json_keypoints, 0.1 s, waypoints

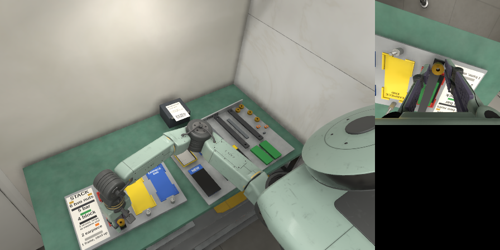R 515 426 68, 0 1 -100, -27 96 1, 33. Base. Camera 62 479 1021, 56 -39 -73, -53 -84 4
{"arm": {"points": [515.7, 425.6, 187.9, 522.4, 400.8, 67.7, 508.0, 451.7, 68.1]}, "base": [0.0, 0.0, 0.000]}

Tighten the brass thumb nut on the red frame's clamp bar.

{"arm": {"points": [515.9, 426.7, 187.7, 540.3, 416.9, 67.7, 491.4, 437.3, 67.8]}, "base": [-0.1, 0.1, 0.000]}
